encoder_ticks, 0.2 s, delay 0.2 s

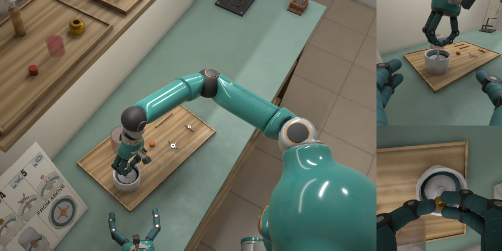R joints 103 61 -57 89 90 -93 1, 587 -177 97, 6 12 -99, 64 76 13, 6, tips 0 -13 129, 12 10 130, -12 10 130. L joints 70 58 -43 106 -60 25 -144, 549 -7 116, 25 -96 -17, -97 -25 1, 108, tips 0 63 145, 12 -62 147, -12 -62 147. Torso joints 359. Base. Camera 460 494 1321, -3 -57 -82, -99 -7 9
3222,2747,1397,3060,3075,989,2054,6,0,-13,129,12,10,130,-12,10,130,2840,2706,1557,3256,1371,2332,415,108,0,63,145,12,-62,147,-12,-62,147,359,0,0,2048

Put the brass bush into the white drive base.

3218,2730,1392,3041,3061,1002,2042,0,0,-11,127,12,7,129,-12,7,129,2840,2706,1557,3256,1371,2333,414,108,0,63,145,12,-62,146,-12,-62,146,359,0,0,2048
